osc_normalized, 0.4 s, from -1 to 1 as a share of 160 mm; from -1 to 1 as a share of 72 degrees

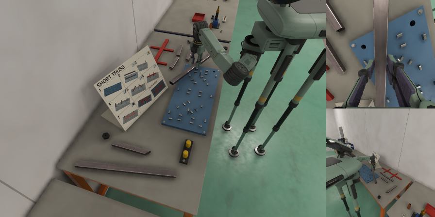R 560 -32 97, 0 0 -100, -72 70 0, 30. Base. Camera 788 1077 919, -1 -65 -76, -100 1 0

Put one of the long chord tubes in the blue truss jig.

[0.280, 0.530, -0.003, -0.003, 0.000, 0.167, 0.66, 0.000, 0.000, 0.000]
